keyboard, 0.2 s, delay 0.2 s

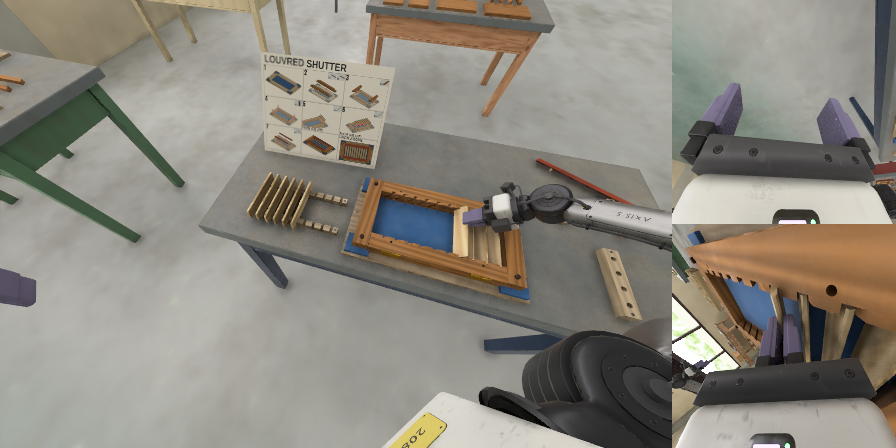R 377 544 331, -68 71 20, 68 71 -20, 5. L -457 299 43, 0 100 0, 84 0 55, 94. Base. Head -33 60. Camera 589, 0 87 50, 100 0 0

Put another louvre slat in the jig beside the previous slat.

R> a1 f1 z15
